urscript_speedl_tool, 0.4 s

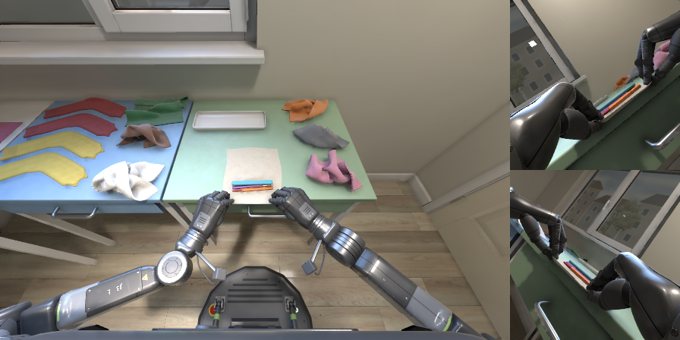R 59 516 246, -53 65 54, -45 -76 46, 0, tips 13 39 125, 21 50 126, 5 50 127, -13 47 122, -28 49 110. L -80 517 245, 33 62 71, -26 78 -56, 0, tips 12 -40 125, 22 -48 125, 4 -51 126, -13 -48 122, -27 -49 110. Base. Head 0 48. Camera 1289, 0 82 58, 100 0 0

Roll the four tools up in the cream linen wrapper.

speedl(in_tool([-0.010, 0.030, -0.009, 0.37, -0.02, 0.05]), a=5) # right
rq_move(255) # right
set_thumb([0.000, 0.000, 0.000]) # right
set_index([0.000, 0.000, 0.000]) # right
set_middle([0.000, 0.000, 0.000]) # right
set_ring([0.000, 0.000, 0.000]) # right
set_little([0.000, 0.000, 0.000]) # right
speedl(in_tool([-0.008, -0.037, -0.008, -0.35, 0.02, 0.02]), a=5) # left
rq_move(255) # left
set_thumb([0.000, 0.000, 0.000]) # left
set_index([0.000, 0.000, 0.000]) # left
set_middle([0.000, 0.000, 0.000]) # left
set_ring([0.000, 0.000, 0.000]) # left
set_little([0.000, 0.000, 0.000]) # left
set_base([0.000, 0.000, 0.000])
set_head([0.00, 0.00])
